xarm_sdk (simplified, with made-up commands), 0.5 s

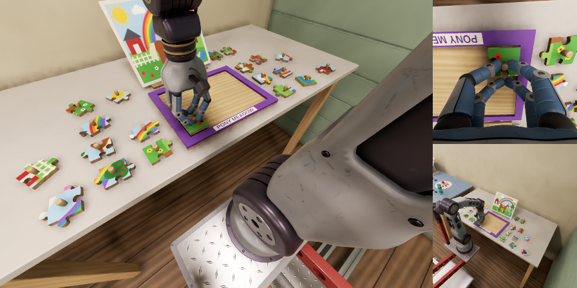R 599 13 43, 1 1 -100, 2 100 1, 7, tips 18 -12 147, 18 11 147, -18 5 146, -18 -7 146. Base. Camera 301 146 328, 49 -36 -79, -59 -81 0
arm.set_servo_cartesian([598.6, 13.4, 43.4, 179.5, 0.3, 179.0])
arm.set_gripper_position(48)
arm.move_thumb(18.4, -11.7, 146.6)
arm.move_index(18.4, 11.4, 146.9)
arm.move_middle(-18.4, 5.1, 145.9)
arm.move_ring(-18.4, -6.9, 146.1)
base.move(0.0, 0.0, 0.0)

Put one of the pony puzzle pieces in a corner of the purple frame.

arm.set_servo_cartesian([597.8, 14.1, 35.0, 179.5, 0.3, 179.0])
arm.set_gripper_position(0)
arm.move_thumb(18.4, -5.2, 144.0)
arm.move_index(18.4, 1.5, 143.2)
arm.move_middle(-18.4, -1.9, 142.5)
arm.move_ring(-18.4, 0.2, 143.3)
